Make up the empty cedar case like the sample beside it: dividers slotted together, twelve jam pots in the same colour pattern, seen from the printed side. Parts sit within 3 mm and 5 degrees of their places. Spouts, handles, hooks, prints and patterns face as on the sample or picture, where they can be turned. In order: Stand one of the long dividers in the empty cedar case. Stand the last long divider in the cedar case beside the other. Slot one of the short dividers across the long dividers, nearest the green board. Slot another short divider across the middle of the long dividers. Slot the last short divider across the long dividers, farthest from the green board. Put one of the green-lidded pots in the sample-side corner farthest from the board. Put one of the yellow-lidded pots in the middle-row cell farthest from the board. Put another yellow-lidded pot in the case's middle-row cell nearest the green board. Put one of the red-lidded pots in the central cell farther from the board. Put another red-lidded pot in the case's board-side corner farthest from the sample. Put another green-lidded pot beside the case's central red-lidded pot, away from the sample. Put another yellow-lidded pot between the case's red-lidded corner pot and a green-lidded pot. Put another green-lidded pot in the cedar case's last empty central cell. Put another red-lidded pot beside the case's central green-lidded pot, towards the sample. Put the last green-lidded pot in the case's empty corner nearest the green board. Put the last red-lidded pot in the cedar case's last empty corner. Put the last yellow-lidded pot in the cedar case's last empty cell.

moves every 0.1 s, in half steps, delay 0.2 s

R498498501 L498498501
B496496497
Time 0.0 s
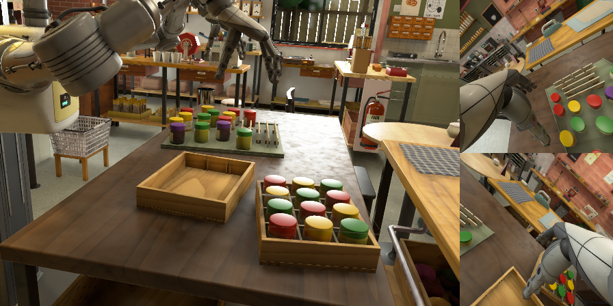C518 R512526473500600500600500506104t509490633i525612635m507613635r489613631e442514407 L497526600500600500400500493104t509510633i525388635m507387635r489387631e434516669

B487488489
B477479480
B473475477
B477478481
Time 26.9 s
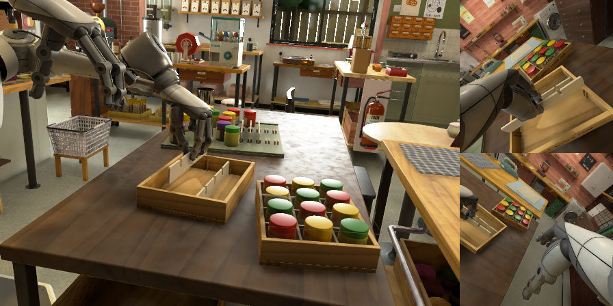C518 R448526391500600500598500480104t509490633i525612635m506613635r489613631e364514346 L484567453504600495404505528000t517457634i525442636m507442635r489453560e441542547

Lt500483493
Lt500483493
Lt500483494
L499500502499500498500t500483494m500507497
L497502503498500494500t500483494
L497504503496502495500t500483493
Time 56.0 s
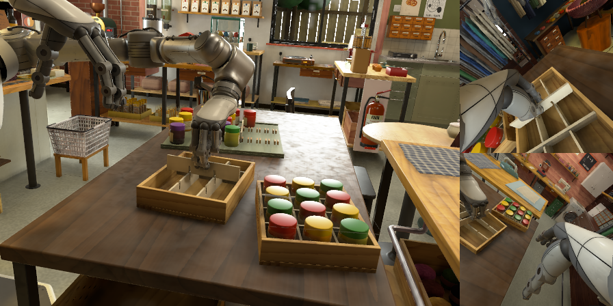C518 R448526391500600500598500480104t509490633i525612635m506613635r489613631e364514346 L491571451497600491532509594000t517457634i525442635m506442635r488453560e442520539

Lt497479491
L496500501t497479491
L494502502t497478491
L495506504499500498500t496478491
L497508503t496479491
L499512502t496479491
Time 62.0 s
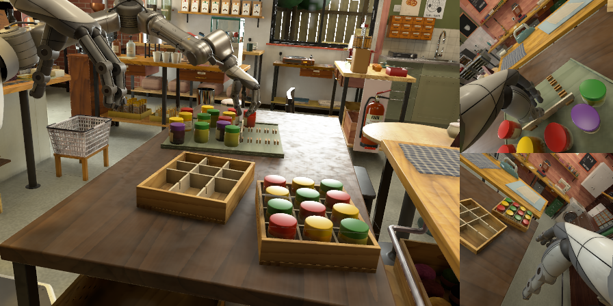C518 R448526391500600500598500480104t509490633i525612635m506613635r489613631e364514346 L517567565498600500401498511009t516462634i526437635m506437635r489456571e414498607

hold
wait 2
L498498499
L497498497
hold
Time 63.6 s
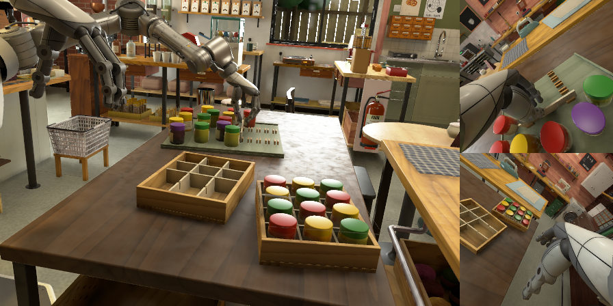C518 R448526391500600500598500480104t509490633i525612635m506613635r489613631e364514346 L517574566498600500400498507009t516462634i526437635m506437635r489456571e415500607

hold
hold
L496498499
hold
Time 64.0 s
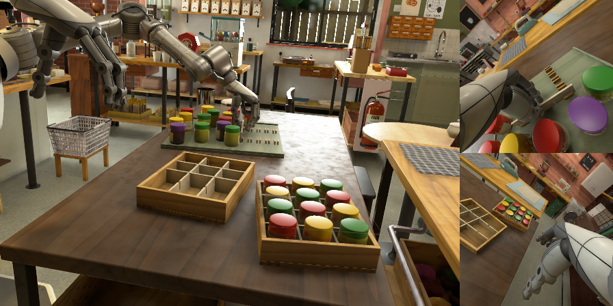C518 R448526391500600500598500480104t509490633i525612635m506613635r489613631e364514346 L517579566498600500400498507009t516462634i526437635m506437635r489456571e416502607

hold
Lt501497500i500503500m500503500
Lt501495500i500504500m500505500
Li500504500m500505500
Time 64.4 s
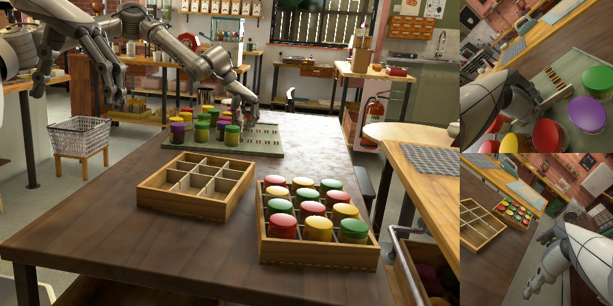C518 R448526391500600500598500480104t509490633i525612635m506613635r489613631e364514346 L517579566498600500400498507009t516462634i526437635m506437635r489456571e416502607

Lt501496500i500505500m500505500
Lt500501500i500505500m501500500
Lt500495498i499501499m500502498
Lt502486495i498504498m500506497r500500498
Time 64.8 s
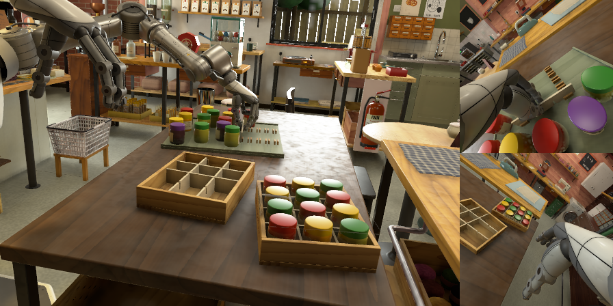C518 R448526391500600500598500480104t509490633i525612635m506613635r489613631e364514346 L517579566498600500400498507001t517459635i526441636m506441636r489456571e416502607

Lt503477491i498507496m499509495r500500497
L498492501t502477491i498510496m499511495r500500497
L498482501t502478491r500500497
L498464501t502479491r500500497e502482491
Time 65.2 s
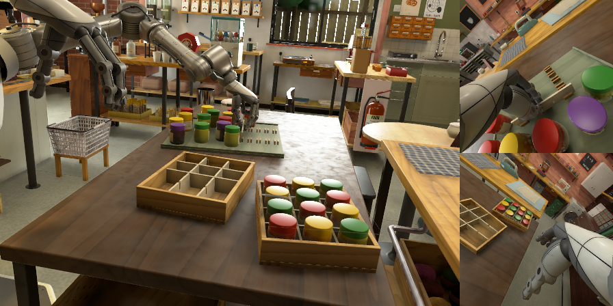C518 R448526391500600500598500480104t509490633i525612635m506613635r489613631e364514346 L517579566498600500400498507000t517457634i525442635m507442635r489456569e416502607

L498442501502502499500t502479491r500500497
L497424497502508499500t502479491r500499497
L495418491500518500500t502479492r500499497
L492428479498526501500t502479492r500499497
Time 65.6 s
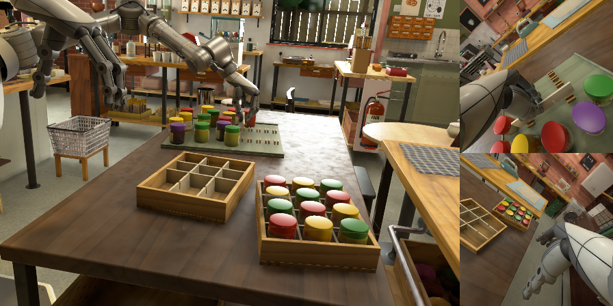C518 R448526391500600500598500480104t509490633i525612635m506613635r489613631e364514346 L517570566498600500400498508000t517457634i526442635m507442635r489456565e415499607

L489448462498534499500t502479491r500499497
L484468440499536498500t502479491
L478486419499536498500t502479491r500499499e518492476
L473496404498536501500t501479491r500499499
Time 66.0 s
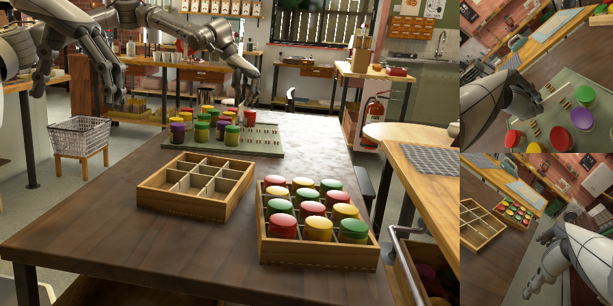C518 R448526391500600500598500480104t509490633i525612635m506613635r489613631e364514346 L516557560499600500404499528000t517457634i526441635m507442635r489455561e413495607

L474498399498538501500t501479491
L473498395498538499500t501479491
L471498396498536499500t501479491e530504462
L471498396496536501500t501479491e532504455
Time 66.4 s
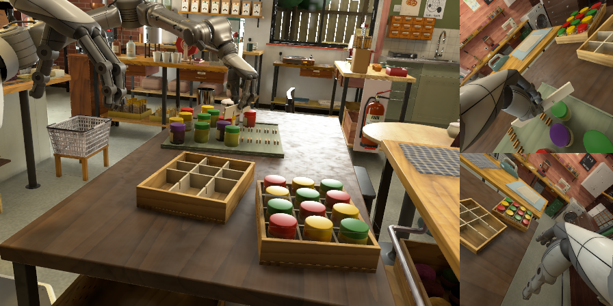C518 R448526391500600500598500480104t509490633i525612635m506613635r489613631e364514346 L511556539499600500416500554000t517456634i526441635m507442635r489454560e416494602

L471498396496536501500t501479491e536508452
L473498395498536499500t501479491e535512450
L474498397498538499500t501480491e538518445
L472498398496538501500t501480491e538518439
